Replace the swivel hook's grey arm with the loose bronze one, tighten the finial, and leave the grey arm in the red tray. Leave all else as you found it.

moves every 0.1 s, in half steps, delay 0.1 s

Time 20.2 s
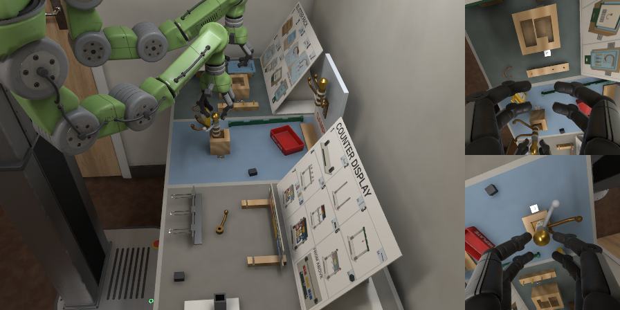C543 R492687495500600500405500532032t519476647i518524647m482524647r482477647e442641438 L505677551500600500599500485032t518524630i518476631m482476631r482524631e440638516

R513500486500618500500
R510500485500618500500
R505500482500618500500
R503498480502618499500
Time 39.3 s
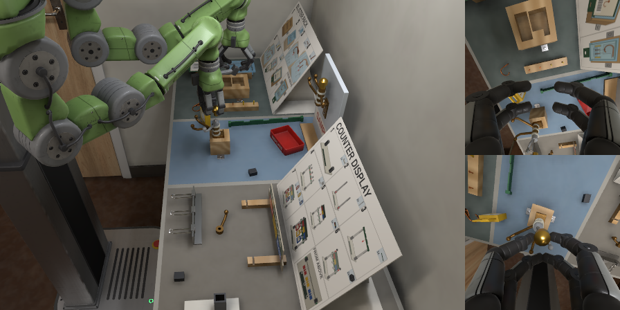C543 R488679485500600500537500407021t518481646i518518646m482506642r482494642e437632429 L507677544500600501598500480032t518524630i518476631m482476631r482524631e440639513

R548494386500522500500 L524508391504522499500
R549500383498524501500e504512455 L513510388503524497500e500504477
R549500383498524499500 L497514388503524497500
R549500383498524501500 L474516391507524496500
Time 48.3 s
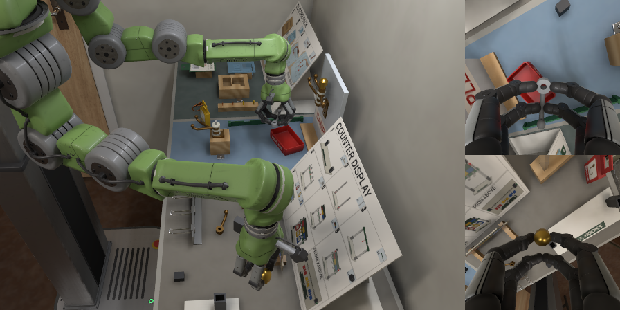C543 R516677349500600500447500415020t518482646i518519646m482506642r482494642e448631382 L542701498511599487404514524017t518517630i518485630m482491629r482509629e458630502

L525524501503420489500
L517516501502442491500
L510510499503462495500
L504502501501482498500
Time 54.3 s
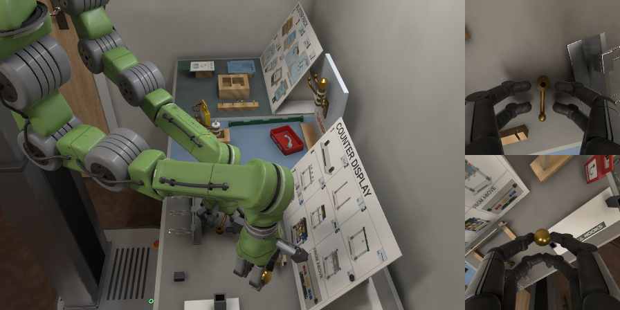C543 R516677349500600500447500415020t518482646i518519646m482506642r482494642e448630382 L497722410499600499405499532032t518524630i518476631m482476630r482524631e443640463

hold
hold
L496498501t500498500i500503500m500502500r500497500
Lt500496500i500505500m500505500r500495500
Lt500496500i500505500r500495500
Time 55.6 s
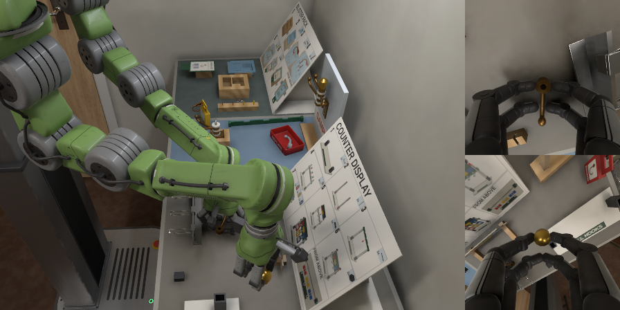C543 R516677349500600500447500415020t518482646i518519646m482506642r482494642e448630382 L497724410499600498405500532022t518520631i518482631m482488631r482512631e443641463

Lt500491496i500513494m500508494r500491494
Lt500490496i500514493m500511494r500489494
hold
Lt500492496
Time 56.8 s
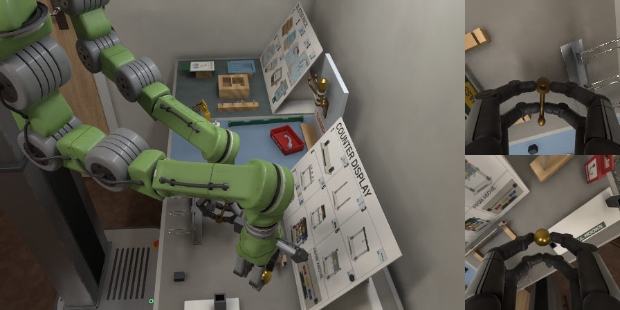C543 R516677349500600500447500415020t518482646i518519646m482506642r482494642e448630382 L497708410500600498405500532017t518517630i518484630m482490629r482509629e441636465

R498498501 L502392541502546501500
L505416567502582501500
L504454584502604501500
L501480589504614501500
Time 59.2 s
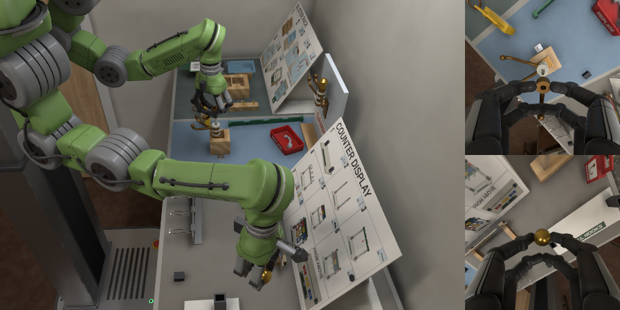C543 R516677349500600500447500415020t518482646i518519646m482506642r482494642e448631382 L488683487499600496587499450016t518517630i518484630m482494627r482505627e417648497

L502522508481500512500
L502526508481500512500
L499526504488500508500
L499522502
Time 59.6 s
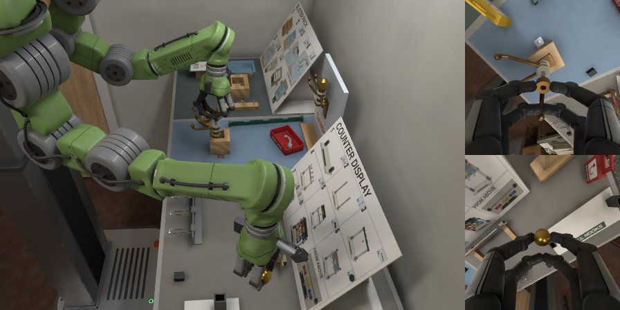C543 R516677349500600500447500415020t518482646i518519646m482506642r482494642e448631382 L488688488490598484587501450016t518517630i518484630m482494627r482505627e420647498

L499520502498500501500
L498518501
L496512501499500498500
hold
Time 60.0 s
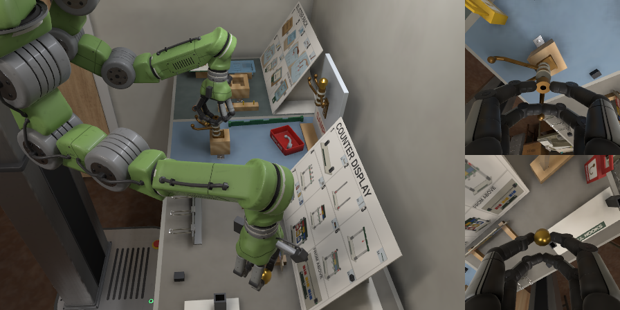C543 R516677349500600500447500415020t518482646i518519646m482506642r482494642e448631382 L488692488489598482587501450016t518517630i518484630m482494627r482505627e420650499

hold
hold
hold
L498498501498500501500
L498500499496500501500
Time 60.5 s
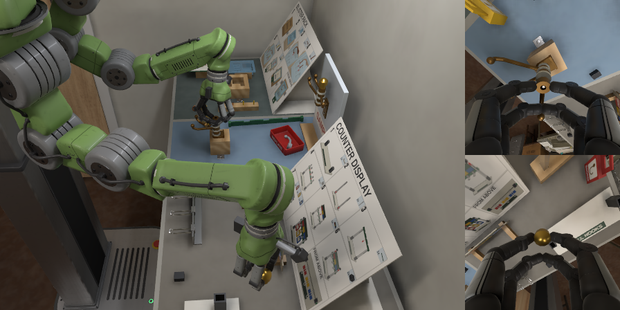C543 R516677349500600500447500415020t518482646i518519646m482506642r482494642e448631382 L488693488490598482587500450016t518517630i518484630m482494627r482505627e420651499

L498504501
L498508501
L498508501
L498508501
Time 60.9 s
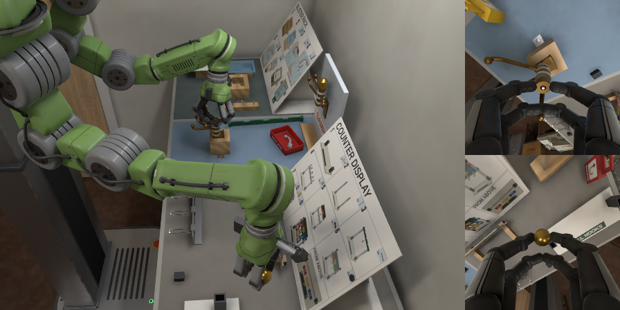C543 R516677349500600500447500415020t518482646i518519646m482506642r482494642e448631382 L488694487489598481587500450016t518517630i518484630m482494627r482505627e420651499

L499508502
L499508502
L498508501
L498506501
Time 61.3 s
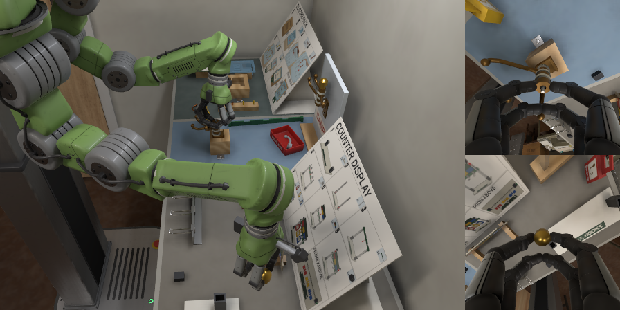C543 R516677349500600500447500415020t518482646i518519646m482506642r482494642e448631382 L488696487489598481587500450016t518517630i518484630m482494627r482505627e420652499

hold
hold
hold
R500498521500496500500 Lt500494497i500510496m500504498r500496498
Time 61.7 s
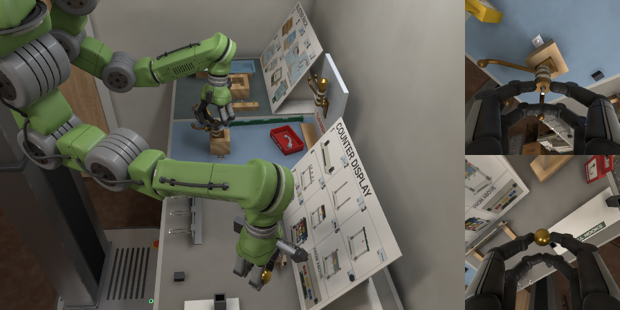C543 R516677349500600500447500415020t518482646i518519646m482506642r482494642e448631382 L488696487489598481587500450016t518516630i518484630m482494627r482505627e420653499

R502498543500490500500 Lt500498499i500504499m500501499r500499499
R505498574500482500500 L497498503t500501500i500499500m500499500r500501500
R508496598500476500500 Lt500501500m500499500r500501500
R505496615500474500500 Lt500502500i500499500m500498500r500502500
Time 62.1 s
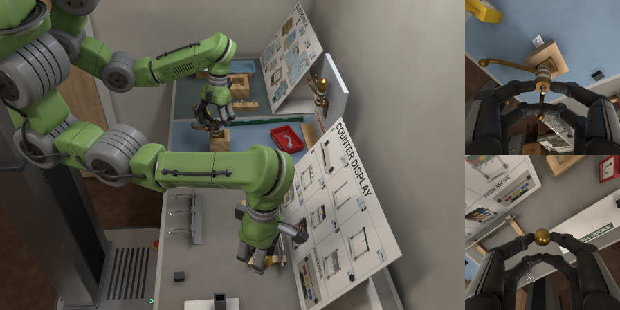C543 R518677360500600500456500410020t518482646i518519646m482506642r482494642e447631385 L488696487489598481587500450019t518518630i518483631m482493627r482507628e420653499

R502496620500472500500e490512543 L498500501t500502500i500498500m500498500r500502500
R496498622502468499500e489514541 Lt500506500i500494499m500493500r500507500
R492498621502466499500e488508539 L498496501t500507500i500492499m500487502r500514502
R487498618502466499500e490514536 L498478501t500504501i500495500m500487503r500514503e502476499
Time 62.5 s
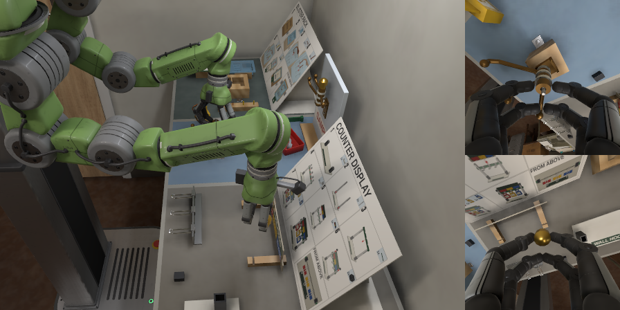C543 R518677386500600500477500403020t518482646i518519646m482506642r482494642e444633395 L488696488489598481587500450027t518522630i518479630m482488627r482511628e420653499

R484498617502466499500 L501460502t500501500i500498500
R479498619502466499500 L507438510502498499500t500499500
R474498618502466501500 L519426524502494499500m500498501
R469498615502464501500 L545438547506488498500r500501500
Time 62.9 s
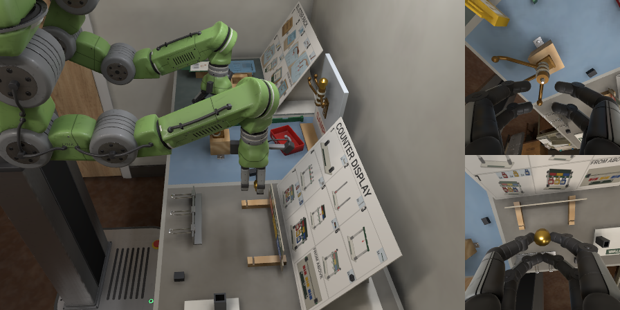C543 R515676411500600500502500400020t518482646i518519646m482506642r482494642e441635403 L490686489490598482587500451033t518524630i518476630m482477630r482523630e421646499

R467498614502464499500 L566462570507484496500
R464500613502464499500 L574480589509482495500m500499500
R460500612500464500500 L569488601511480495500e565488529
R453498610501462502500 L553492610513480494500e549488532
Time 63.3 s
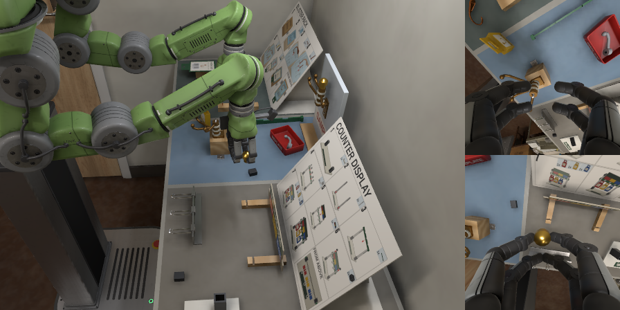C543 R508677436500600500528500404020t518482646i518519647m482506642r482494642e439635409 L504679505493599485592501462033t518524630i518476630m482476631r482524630e433639502

R450498608502462501500 L532494616513480494500e535494534
R449498609502462499500 L514498619513482494500e521502536
R449496609502462499500 L503500618513484494500
R450496606502464501500 L498500607513486494500
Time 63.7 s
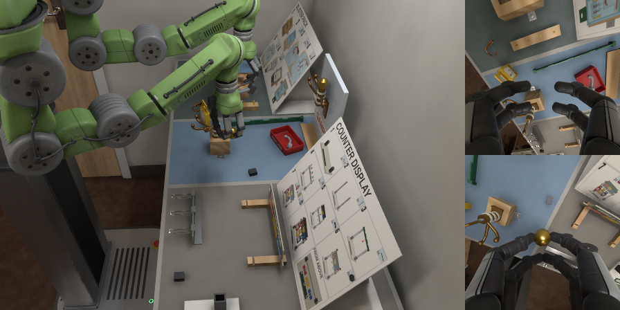C543 R498677460500600500554499416020t518482646i518519647m482506642r482494642e437635417 L511678530497600493597501475033t518524630i518476630m482476631r482524630e441636510

R453498603502464501500 L497500588512488497500
R459498593502468501500 L498500563510490497500
R466498577502472499500 L497500540508494498500
R476498553504480499500 L497498518
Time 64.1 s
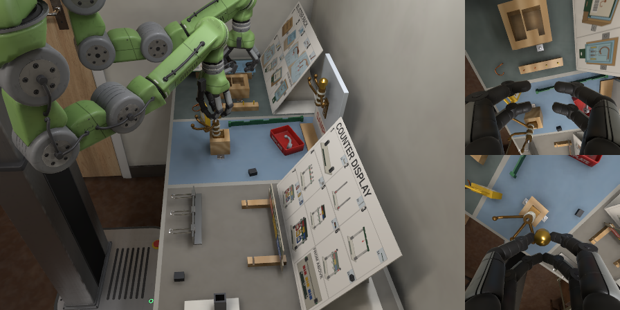C543 R489677481499600499573500432020t518482646i518519647m482506642r482494642e437633427 L511679547500600499599500483033t518524630i518476630m482476631r482524630e444638516

R482498532504488501500e501492518 L497498503
R492496515e503492510
R497496503502498499500e502496506
Re501500502
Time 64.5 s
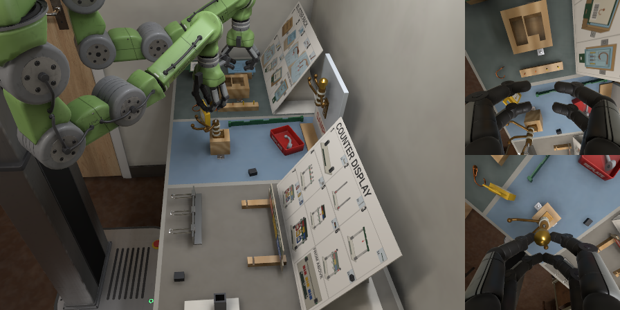C543 R487677488499600501579501438020t518482646i518519647m482506642r482494642e438632431 L511679549500600500599500484033t518524630i518476630m482476631r482524630e444638517

hold
hold
hold
R498498494
R498498492 L499496496
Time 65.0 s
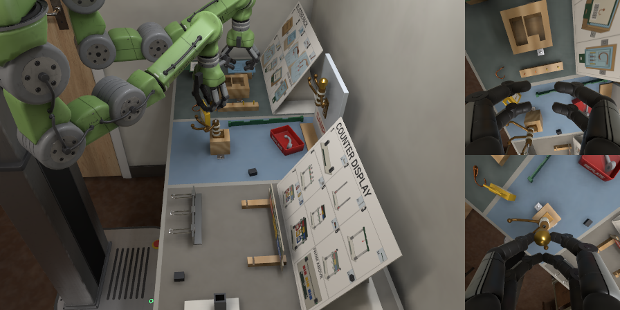C543 R487676488500600501579501438020t518482646i518519647m482506642r482494642e437632431 L511679549500600500599500484033t518524630i518476630m482476631r482524630e444638517

hold
hold
hold
R499502498
R499506498
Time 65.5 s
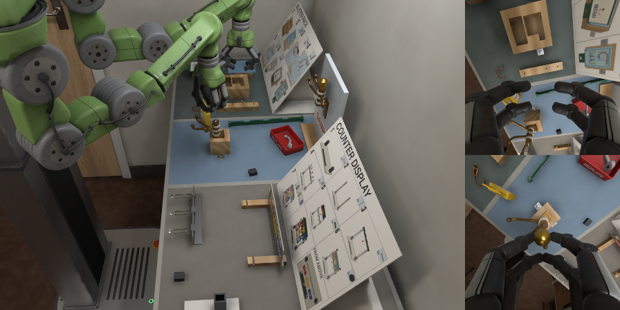C543 R487676488500600501579501438020t518482646i518519647m482506642r482494642e437632430 L511679549500600500599500484033t518524630i518476630m482476631r482524630e444638517

R499508498 L497498497
R499508498
R501508498
R501508498
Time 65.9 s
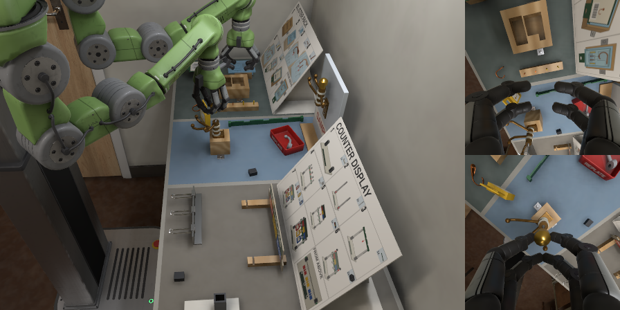C543 R487678488500600501579501438020t518482646i518519647m482506642r482494642e437633431 L511679549500600500599500484033t518524630i518476630m482476631r482524630e444638517

R499508498498500501500
R499510498
R499510498
R499510496
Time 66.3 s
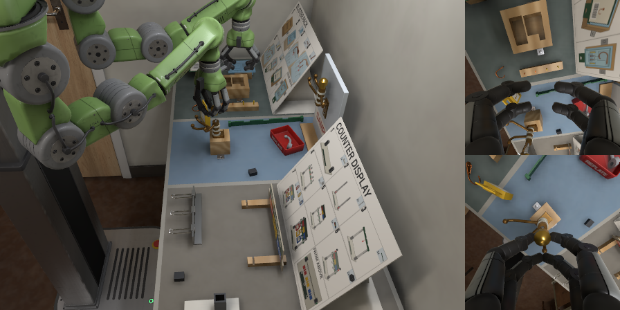C543 R488681488499600500579501438020t518482646i518519647m482506642r482494642e438634431 L511679549500600500599500484033t518524630i518476630m482476631r482524630e444638517

R499508496
R499508496
R499508498
R498510499
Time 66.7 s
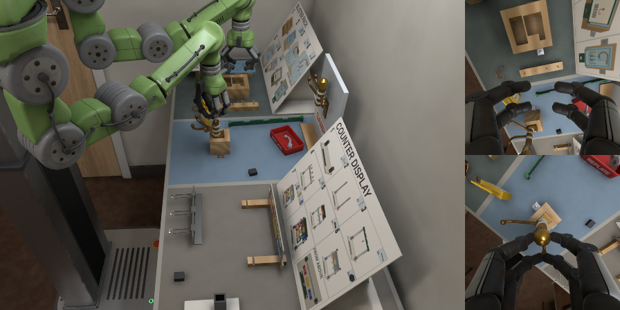C543 R488683487499600500579501438020t518482646i518519647m482506642r482494642e438635431 L511679549500600500599500484033t518524630i518476630m482476631r482524630e444638517

R498510499
R498510499
R498510499
R497508497
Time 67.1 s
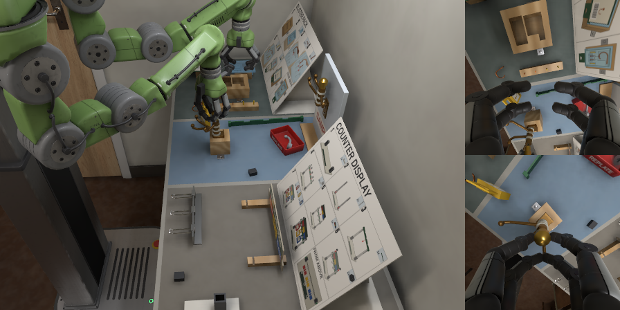C543 R488686488499600500579501438020t518482646i518519647m482506642r482494642e438636431 L511679549500600500599500484033t518524630i518476630m482476631r482524630e444638517

R497506497
R499504496
hold
hold
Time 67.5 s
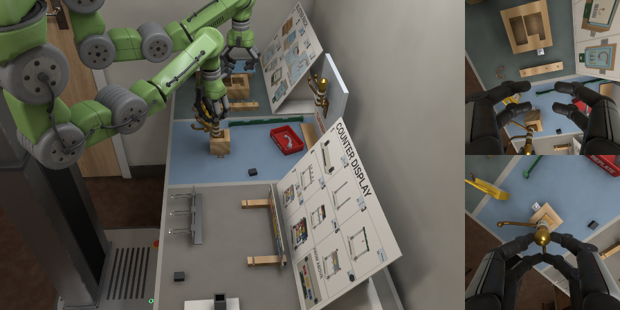C543 R488687488499600500579501438020t518482646i518519646m482506642r482494642e437637430 L511679549500600500599500484033t518524630i518476630m482476631r482524630e444638517

R499498498
hold
hold
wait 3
R496498499500518500500
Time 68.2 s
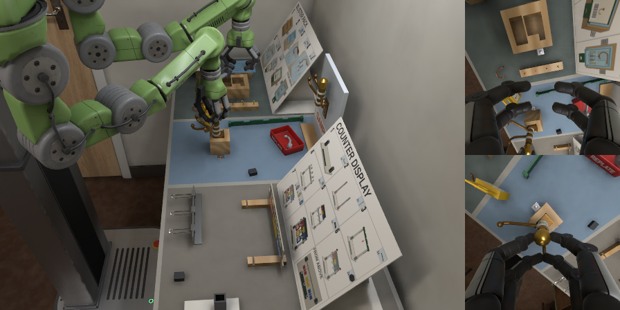C543 R488687488499600500579501439020t518482646i518519646m482506642r482494642e438637431 L511679549500600500599500484033t518524630i518476630m482476631r482524630e444638517

R494498500500540500500
R491500505500572500500
R489500512500602500500
R490500515500618500500
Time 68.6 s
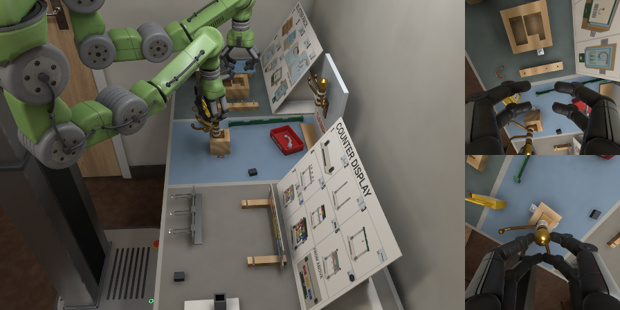C543 R487687488499600500558501418020t518482646i518519646m482506642r482494642e437639431 L511679549500600500599500484033t518524630i518476630m482476631r482524630e444638517

R494500514500620500500
R500500515500620500500
R502500514500622500500
R506498513500622500500
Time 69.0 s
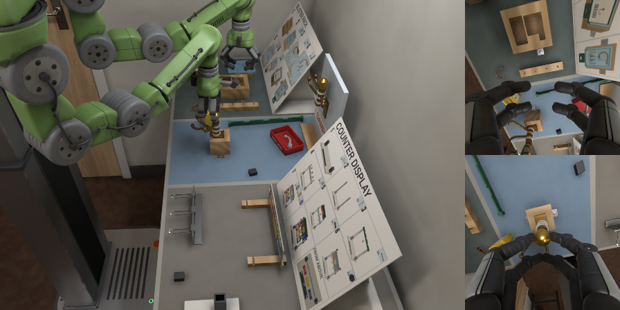C543 R486687492499600500474500403020t518482646i518519646m482506642r482494642e439643434 L511679549500600500599500484033t518524630i518476630m482476631r482524630e444638517

R509500510500620500500
R512500507502620499500
R514498504502620499500
R515498500500622500500
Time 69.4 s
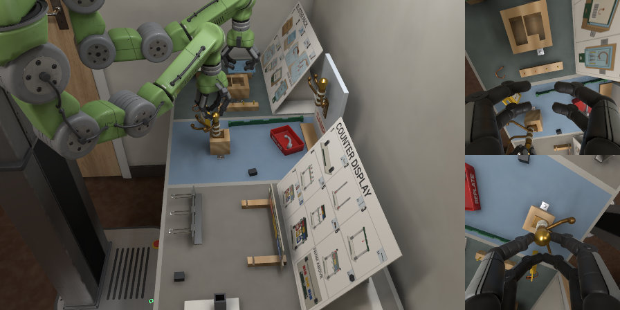C543 R489687495500600501405501470020t518482646i518519646m482506642r482494642e442647438 L511679549500600500599500484033t518524630i518476630m482476631r482524630e444638517

R516500497500622500500
R517500493500620500500
R514498490500620500500
R511498486502620499500e508506500
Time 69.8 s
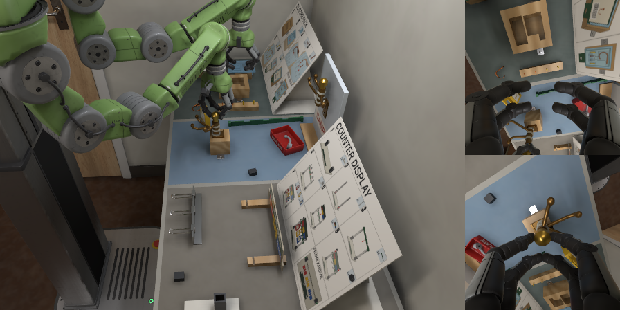C543 R492687495501600500411501546020t518482646i518519646m482506642r482494642e444648439 L511679549500600500599500484033t518524630i518476630m482476631r482524630e444638517

R508500483502620499500e505500494
R505500480500620500500
R500500479500620500500
R498500480500620500500
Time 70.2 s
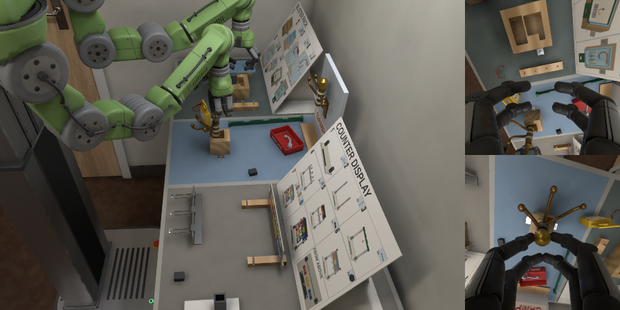C543 R495687492501600500480500598020t518482646i518519646m482506642r482494642e445649438 L511679549500600500599500484033t518524630i518476630m482476631r482524630e444638517

R494500481500620500500
R491500482500620500500
R487500483500616500500
R488498487500596500500
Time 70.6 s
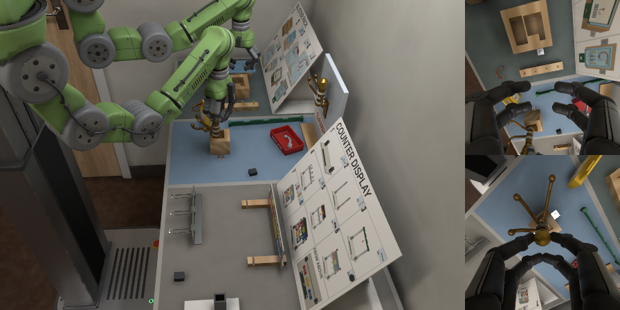C543 R494687488500600500563500577020t518482646i518519646m482506642r482494642e444652436 L511679549500600500599500484033t518524630i518476630m482476631r482524630e444638517

R489500491500570500500t500513495i499481493m500492497r500508497
R494500495500536500500t500505498i500493498m500497499r500503499
R498500499500504500500t500499500i500501500m500501500r500499500
R502500499500476500500t500499500i500501500
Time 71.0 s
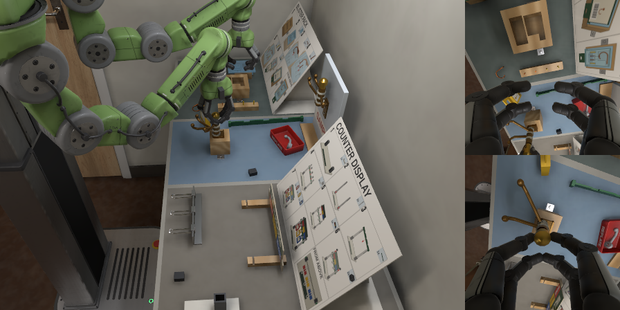C543 R492687487500600500594500535021t518481646i518519647m482506642r482494642e443652434 L511679549500600500599500484033t518524630i518476630m482476631r482524630e444638517

R504500501500452500500t500498500i500502500m500502500r500498500
R507498504500420500500t500498500i500502500m500502500r500498500
R509496510500396500500t500495500i500504500m500507501r500493501
R508496512502384499500t500497500m500511503r500489503
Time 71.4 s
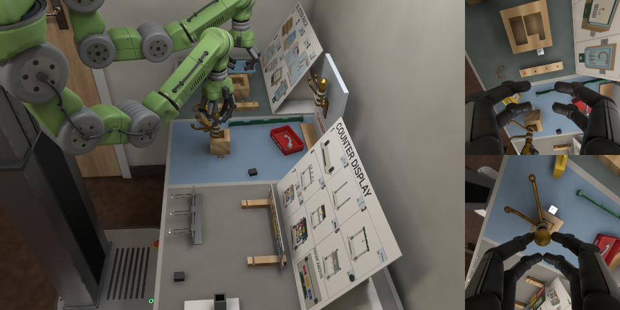C543 R493687488500600499576500565027t518479647i518522647m482508642r482492642e443651435 L511679549500600500599500484033t518524630i518476630m482476631r482524630e444638517

R504498513502382499500i500501500m500512503r500488503
R500500515500382500500m500509503r500491503
R498498515500382500500m500506502r500494502
R494496514502384499500
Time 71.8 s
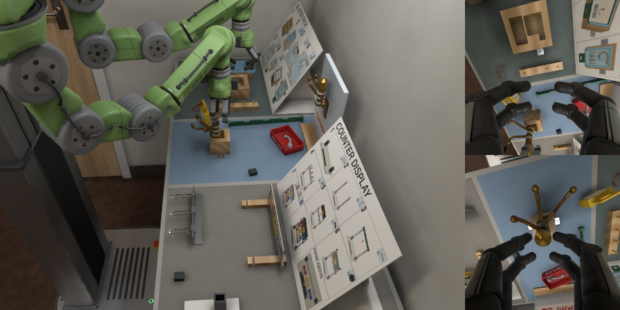C543 R495687491500600500500500600032t518476647i518524647m482520646r482480646e444647437 L511679549500600500599500484033t518524630i518476630m482476631r482524630e444638517

R489498514502384499500
R486498510499384498500m500501500r500499500
R484498509499382498500
R481498506500382500500
